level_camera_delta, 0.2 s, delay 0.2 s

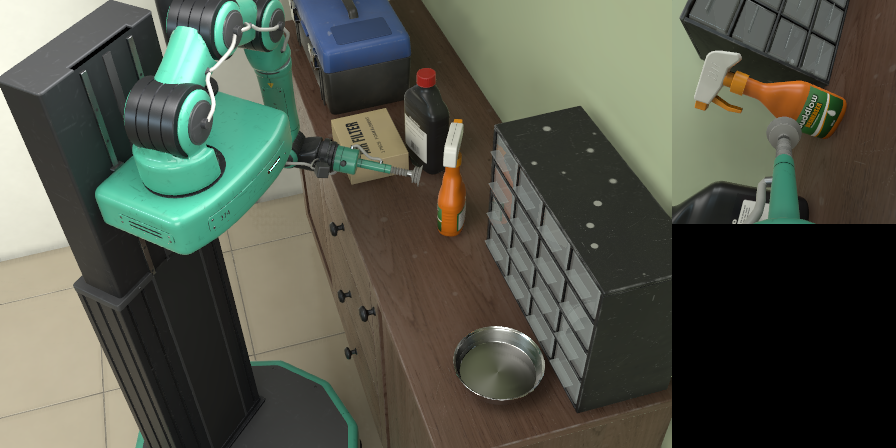R 81 1087 1234, 96 16 -22, -24 88 -42, 40. Camera 1185, -6 70 71, 100 8 0

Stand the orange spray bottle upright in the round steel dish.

R499502483496509502500
